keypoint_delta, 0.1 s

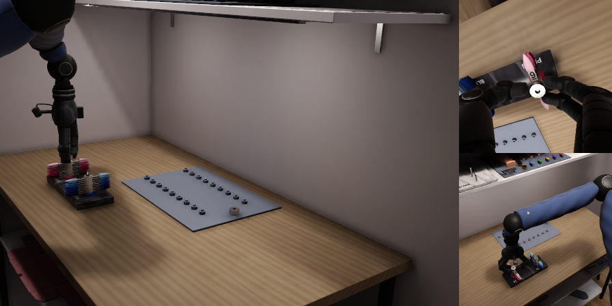R -447 456 1397, 0 100 0, -21 0 98, 23, tips 0 -24 158, 15 22 160, -15 22 160. Base. Camera 534, 1 29 96, 100 -3 0

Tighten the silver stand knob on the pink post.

R501500501521499503482499495t500500500i500500500m500500500 B500500500
